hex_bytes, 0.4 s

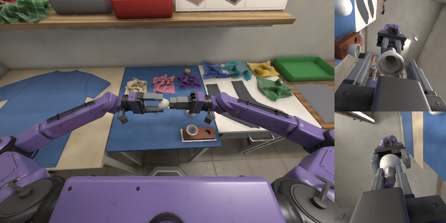R 22 376 281, -100 0 0, 0 100 0, 24. L -29 377 280, 100 1 -1, 1 -100 0, 73. Base. Head 0 57. Camera 566, 0 84 54, 100 0 0

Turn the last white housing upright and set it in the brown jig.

800800800800800800CB27FF7FD8058008008004AC800800800800800
